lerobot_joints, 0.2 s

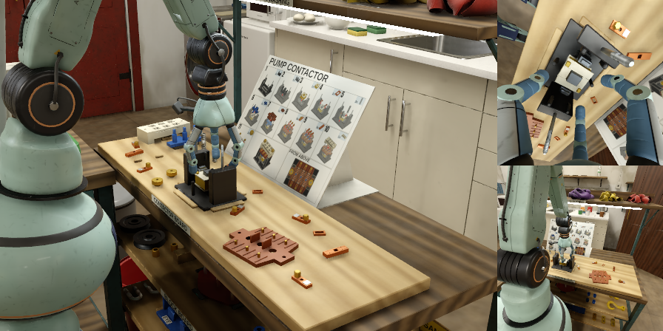R joints -3 12 134 0 24 -1, 337 18 107, 5 1 -100, 100 7 5, 79, tips 0 -61 148, 39 22 149, -32 19 149. Torso joints 283. Base. Camera -238 -1069 589, 48 79 -37, 86 -52 0
{"j1.pos": -2.7, "j2.pos": 11.7, "j3.pos": 134.1, "j4.pos": -0.3, "j5.pos": 23.8, "j6.pos": -1.3, "grip.pos": 55, "thumb_x.pos": 0.0, "thumb_y.pos": -60.9, "thumb_z.pos": 147.9, "index_x.pos": 38.6, "index_y.pos": 22.1, "index_z.pos": 148.6, "middle_x.pos": -31.7, "middle_y.pos": 18.6, "middle_z.pos": 149.3, "t1.pos": 282.5, "forward.pos": 0.0, "left.pos": 0.0, "turn_left.pos": 0.0}

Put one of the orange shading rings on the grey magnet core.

{"j1.pos": -2.7, "j2.pos": 11.7, "j3.pos": 134.1, "j4.pos": -0.3, "j5.pos": 23.7, "j6.pos": -1.3, "grip.pos": 99, "thumb_x.pos": 0.0, "thumb_y.pos": -82.0, "thumb_z.pos": 146.9, "index_x.pos": 69.6, "index_y.pos": 40.1, "index_z.pos": 147.6, "middle_x.pos": -70.7, "middle_y.pos": 40.6, "middle_z.pos": 147.3, "t1.pos": 282.5, "forward.pos": 0.0, "left.pos": 0.0, "turn_left.pos": 0.0}
